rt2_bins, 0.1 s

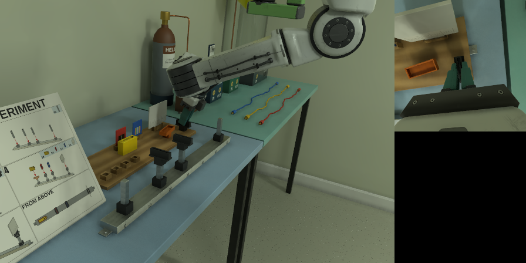R 840 -252 52, 36 0 -93, 0 -100 0, 11. Base. Camera 209 901 541, 41 -83 -37, -88 -47 8

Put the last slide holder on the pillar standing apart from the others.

0 124 128 136 128 128 128 235 128 128 128
